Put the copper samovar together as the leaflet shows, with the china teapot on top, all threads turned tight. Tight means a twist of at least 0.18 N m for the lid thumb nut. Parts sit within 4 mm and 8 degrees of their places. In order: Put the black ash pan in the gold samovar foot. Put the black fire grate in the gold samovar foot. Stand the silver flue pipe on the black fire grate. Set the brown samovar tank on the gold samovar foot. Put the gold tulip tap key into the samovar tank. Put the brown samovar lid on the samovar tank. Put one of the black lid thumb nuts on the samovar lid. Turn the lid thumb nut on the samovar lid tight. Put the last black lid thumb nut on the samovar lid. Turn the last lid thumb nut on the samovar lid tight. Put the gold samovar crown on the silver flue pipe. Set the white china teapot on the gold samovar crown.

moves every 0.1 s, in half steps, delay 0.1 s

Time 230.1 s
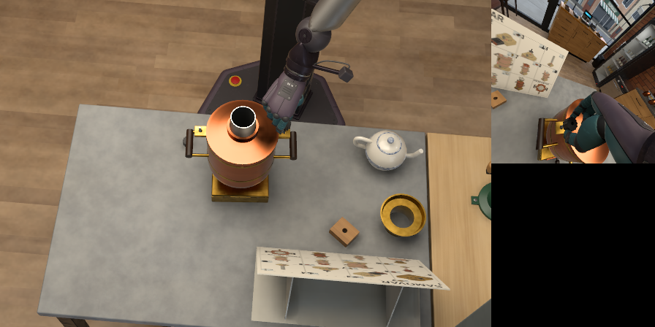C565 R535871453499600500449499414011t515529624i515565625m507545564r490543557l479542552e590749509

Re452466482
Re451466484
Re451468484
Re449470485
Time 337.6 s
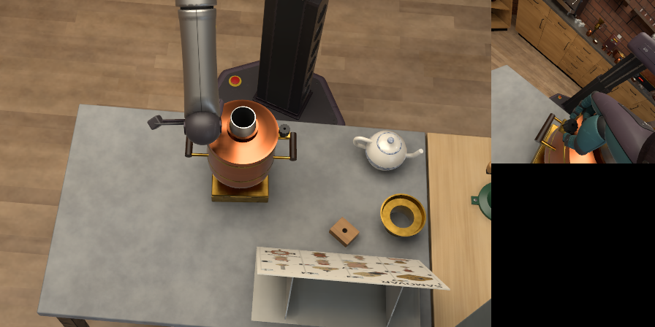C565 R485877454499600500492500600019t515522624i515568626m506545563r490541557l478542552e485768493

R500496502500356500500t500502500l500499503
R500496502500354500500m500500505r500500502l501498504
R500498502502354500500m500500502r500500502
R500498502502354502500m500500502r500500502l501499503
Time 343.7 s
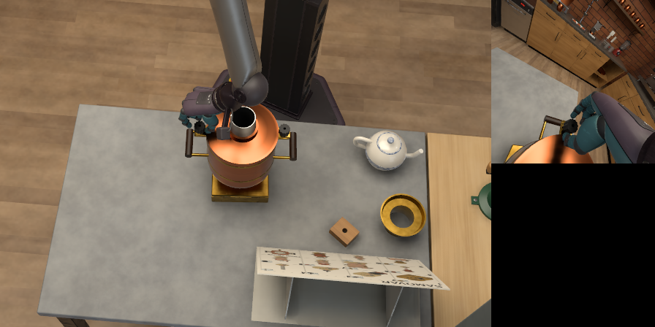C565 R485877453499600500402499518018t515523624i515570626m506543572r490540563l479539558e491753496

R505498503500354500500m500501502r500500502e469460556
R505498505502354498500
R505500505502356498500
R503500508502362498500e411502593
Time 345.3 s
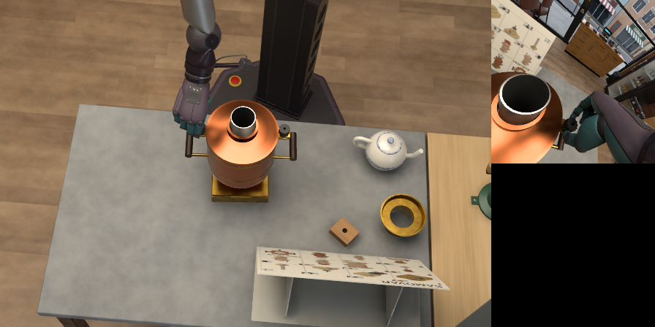C565 R485877453499600500478500402013t515527625i515565626m506544574r490540566l478539560e473747519

R500500502500538500500t500509498i501491497m500500498r500501499l501500498
R500500502500572500500t501515496i502486495m500500497r500500497
R500500502500604500500t502517495i502484494m500500497l501500497e583486418
R498498502500628502500t503518495m500500497r500500497
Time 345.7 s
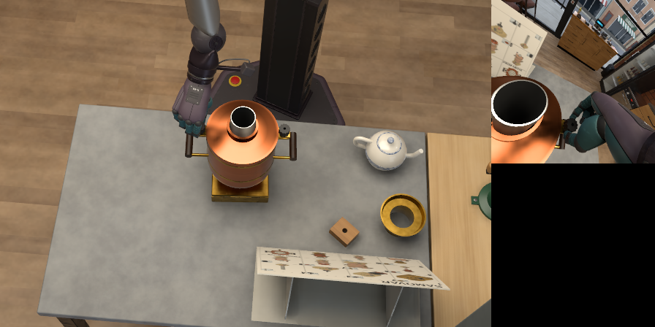C565 R485877453500600500463500407011t514527624i515563626m506544573r490540564l479539558e477746515

R499498504501640504500i502485495m500500497r500500497l501500497e584506414
R499498504501646504500t504517495m500500497
R499498506500646502500m500500497r500500497l500500498
R501498506500648502500m500500497l500500498
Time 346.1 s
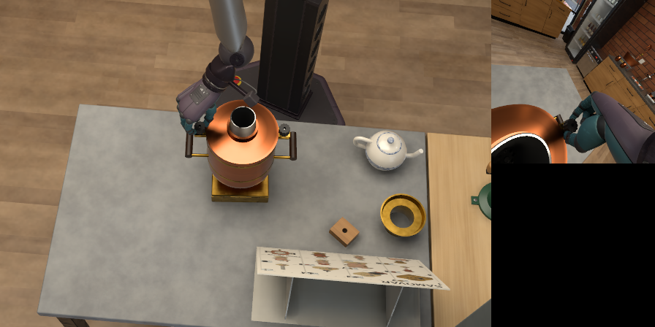C565 R485877453500600499409500460011t514527624i515562625m507544569r490540561l479539555e492747501

R501498506502648500500
R503498506502648500500i502487496m500500497r500501498l500501498
R503498506502648500500
R503498504502646500500
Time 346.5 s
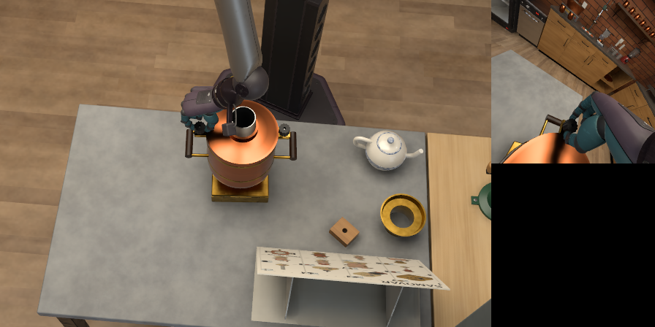C565 R485877453499600499403500525011t514527624i515562625m507544566r490540559l479540553e494753495

R503498504500646500500m500501498r500501499l500501499
R503498504500646498500
R501498504500646498500t504518495i502485495l500501499
R501498504500638498500r499501499
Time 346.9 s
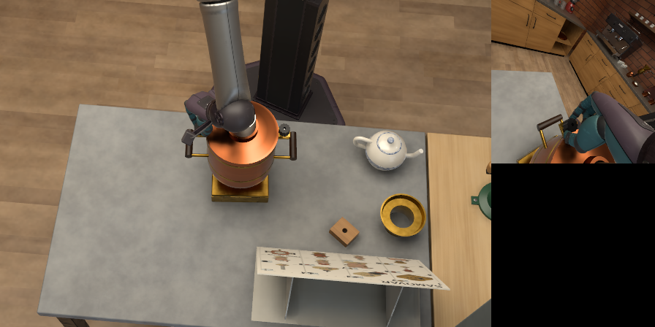C565 R486877454499600500456500590011t515528624i515563625m507545563r490541557l478541552e489764491

R500498502500624498500e448550517
R498498502500588500500
R498498502
hold
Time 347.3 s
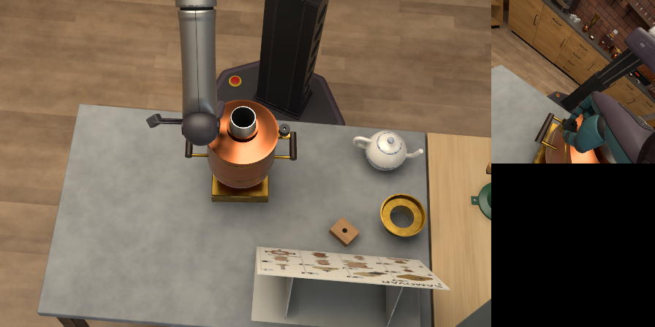C565 R486877454499600500511500599011t516528624i515563625m507545563r490542556l478542551e484769493

R498498502500508500500
hold
hold
R498498502500498500500t502513497i502489497r500501500
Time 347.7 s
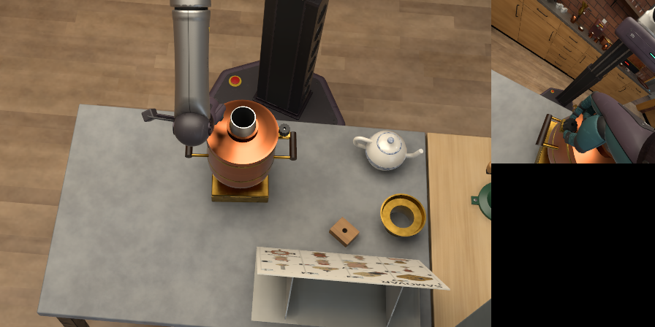C565 R486877454499600501521500598011t515528624i515563625m507545563r490542556l478542551e483771494

R498498502500494500500t501504499i501496499
R498498502500484500500t500499500i500501500r500499500
R499498504500466500500t500497500i500503500r500499500
R499498504500432500500t500495500i500504500
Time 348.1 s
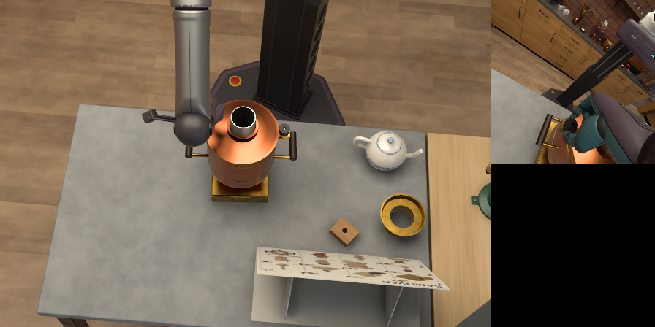C565 R486877454499600501514500599014t515526624i515565626m507545563r490542556l478542551e483770493

R499498504500398500500
R500498502500374500500t500499500i500504500m500499502r500500502l500499501
R500500500500360500500m500499506r500500504l500499503
R500498500500356500500r500499503
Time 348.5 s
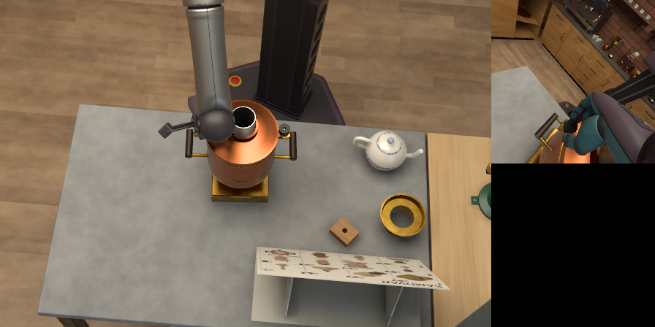C565 R485877454499600500467500594019t515523624i515569626m507545564r490541557l478541552e487767492

R500498500502354500500m500500506r500499506l501499506
R500498502502354500500m499500506
R500498502502354500500m500500502r500500504l500500503
R500498502500354500500m500500502r500500502l500500502
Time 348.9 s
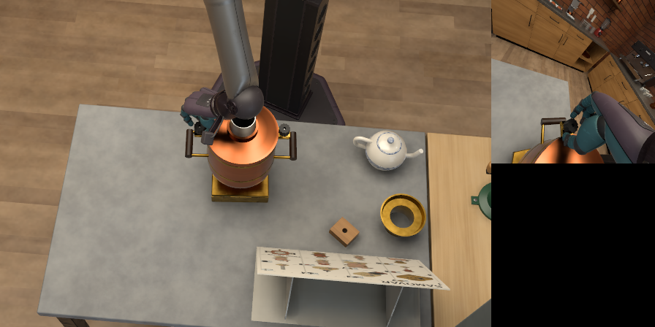C565 R485877453500600500407499537018t515523624i515570626m506544572r490540564l478540558e491755495

R502498502500354500500m500500502r500500502
R503498504500354500500e484450549
R505498503500354500500l501499501
R505498505500354500500e447472570
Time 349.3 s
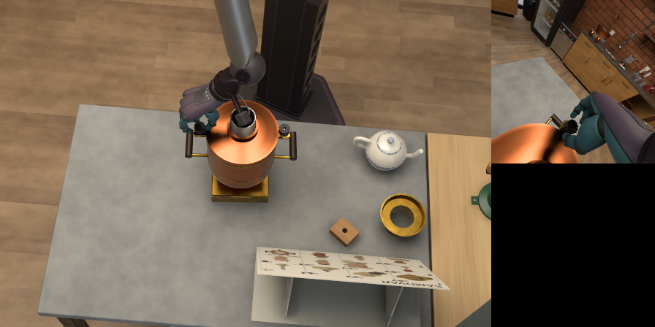C565 R485877452499600500408499462019t515523624i515570626m506544574r490540566l478539559e490747501

R503500508500356498500
R503500508502362498500
R501500508500376498500
R499498508500410500500
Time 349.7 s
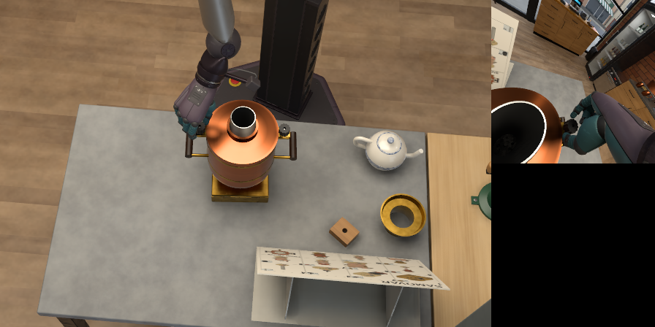C565 R486877452499600501450500413019t515523624i515570626m506544574r490540566l479539560e483745510

hold
hold
hold
hold
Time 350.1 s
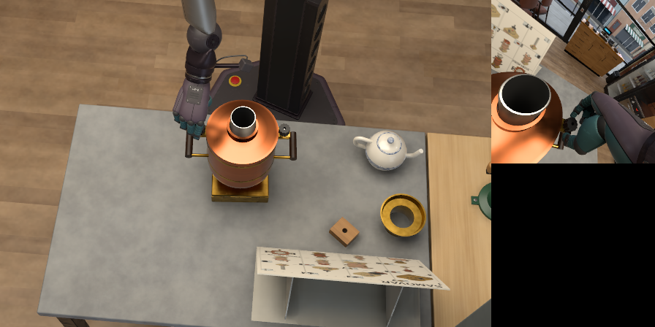C565 R485877453499600501478500402019t515523624i515570626m506544574r490540566l479539560e475747518

hold
Rt500505500i500494500
hold
R502500500500502500500i500494500
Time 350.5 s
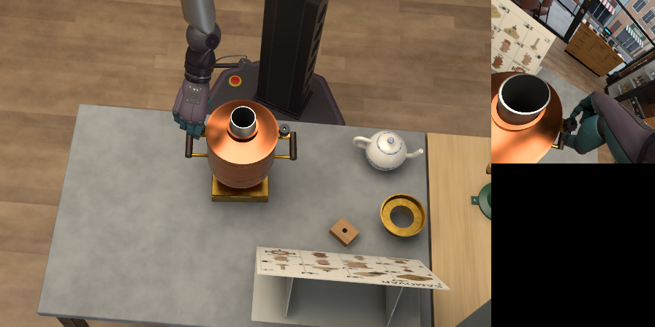C565 R485877453499600500479500402015t515525624i515567626m506544574r490540566l479539560e474747519

R502500500500506500500t500504500i500498499
R502500500500518500500t500502500i500495499e510498486
R500498502500536500500t501508498i501490497m500500498r500500498l500501498
R500498502500566500500t502514496i502485496m500500497r500500497l500500497
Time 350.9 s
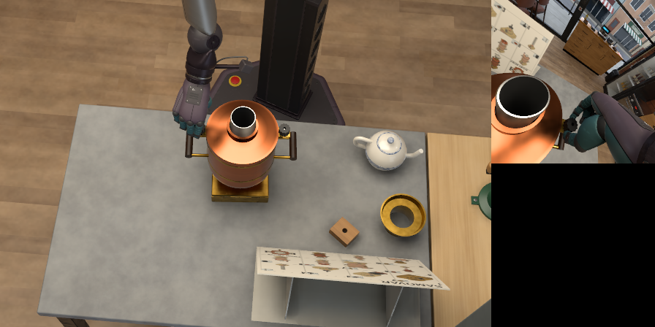C565 R485877453499600500474500403012t515527625i515565626m506544574r490540566l479539560e475747518

R500500502500594500500t502516495i502484495m500500497l501500497
R500498502498614500500t502516495i502484495m500500497r500500497l501500497e585492416
R498498502498624502500m500500497r500500497
R499498504500628502500m500500497l500500498e565514430
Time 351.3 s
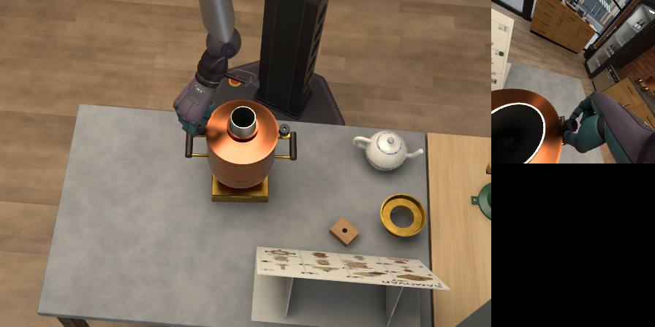C565 R485877453501600500434500425011t514528624i515563625m506544570r490540562l479539556e483745509

R499498504500630502500m500500497r500500497l500500498
R501498506502630502500
R501498506502632502500t504517496i502487496m500500497r500501497l500501498
R503498506502630500500
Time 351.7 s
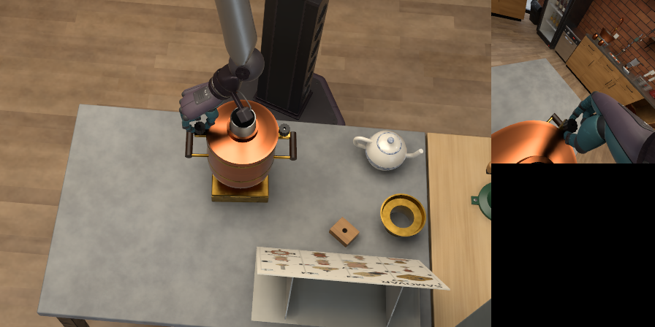C565 R485877453500600499401499483011t514527624i515562625m507544567r490540559l479539554e492748500

R503498504500630500500m500500497r500501498l500501498
R503498504500628500500
R503498504500624500500
R503500504500614500500t504517495m500501498r499501499l500501499
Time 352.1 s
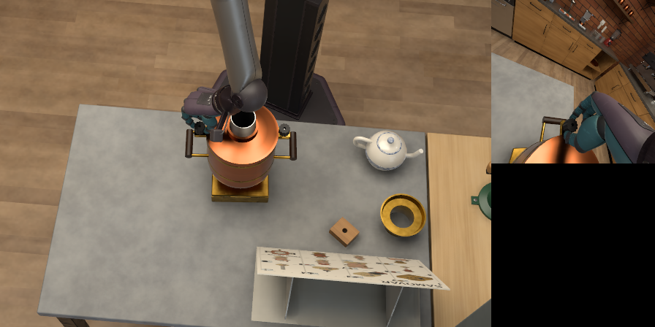C565 R485877453499600500412499548011t514527624i515562625m507544564r490541557l478541552e494755494

R503500504500600498500
R501500504500586498500
R500498502500570498500t506517495r500502499
R500498502500548500500
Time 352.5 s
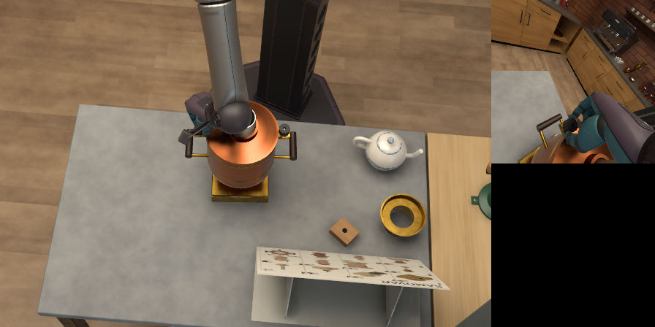C565 R486877454499600500448500586011t512528624i515563625m507545562r490542556l478542551e491762492

R498498502500528500500
hold
Rt509516495
hold
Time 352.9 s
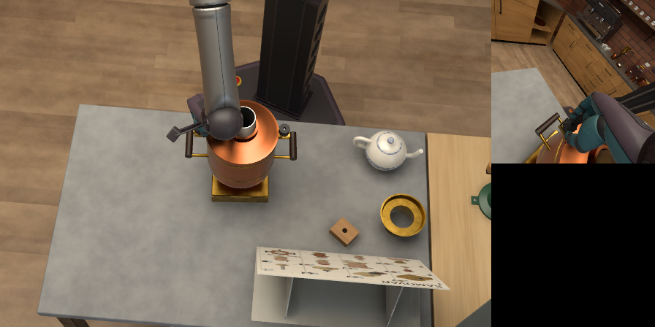C565 R486877454499600500463500593011t511528624i516563625m507545562r490543556l478542551e490765491

hold
R498498502500514500500t510524492i503479492m500500501
R500498502500530500500t511526491i504477491
R500498502500542500500t511527491
R500498502500548500500
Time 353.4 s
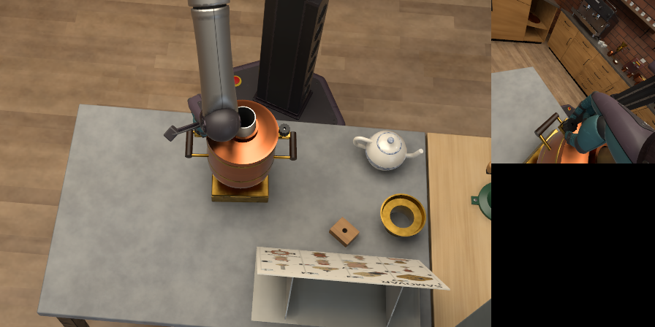C565 R486877454499600500470499595010t512528624i517562625m507545563r490543556l478542551e489765491

R498498502500548500500m500500499
R498498502500550500500i501476490
R498498502498550500500t513526490
R498498502498548498500
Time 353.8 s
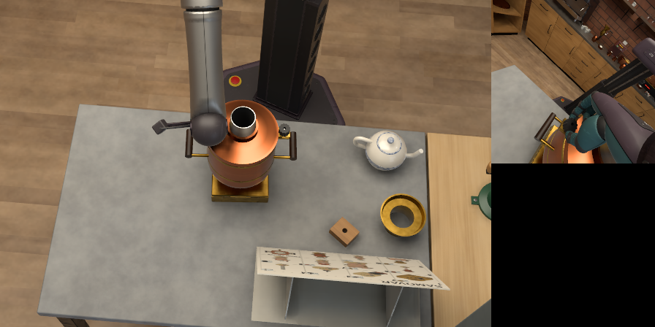C565 R486877454499600501494499600010t511529624i515562625m507545562r490543556l478542551e487768492

R500498502498536498500i504478491
hold
R500498502500510500500
Rt515526490
